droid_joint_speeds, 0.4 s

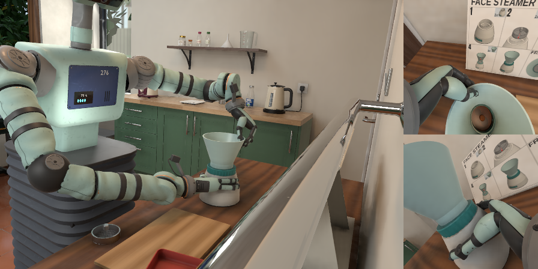R joints 50 18 -69 76 -99 -9 -122, 479 163 71, -15 98 -12, 99 16 0, 81, tips 13 -16 100, 18 97 100, 3 102 98. L joints 53 66 -38 114 88 -89 136, 526 207 186, 9 -63 -77, -72 -58 39, 0, tips 12 -36 104, 17 -43 104, 3 -44 106. Torso joints 250. Base. Camera 919 -658 417, -52 83 -22, 84 54 6

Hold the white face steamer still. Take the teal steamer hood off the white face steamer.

[0.00, 0.00, 0.00, 0.00, 0.00, 0.00, 0.00, 0.00, -0.003, 0.009, 0.003, -0.002, -0.005, 0.003, 0.000, -0.003, 0.002, 0.08, 0.04, 0.01, 0.01, 0.11, -0.06, 0.03, 1.00, 0.000, 0.000, 0.000, 0.000, 0.000, 0.000, 0.000, 0.000, 0.000, 0.000, 0.000, 0.000, 0.000]
